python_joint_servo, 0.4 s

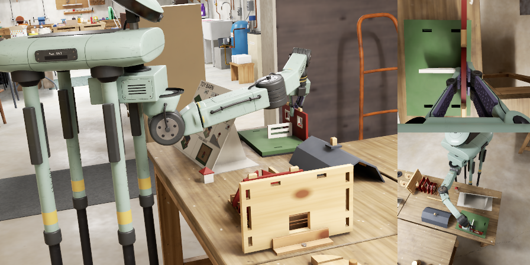R joints -15 100 -84 59 -74 84 -33, 659 535 120, -10 31 -94, 95 32 0, 8. Torso joints 606. Base. Camera 524 -1534 614, -12 96 -26, 99 11 -7
arm.servo_j([-0.259, 1.740, -1.473, 1.036, -1.293, 1.459, -0.578])
arm.gripper.move(0.008)
torso.move(0.606)
base.move(0.000, 0.000, 0.000)

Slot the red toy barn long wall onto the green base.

arm.servo_j([-0.262, 1.737, -1.473, 1.032, -1.293, 1.458, -0.581])
arm.gripper.move(0.030)
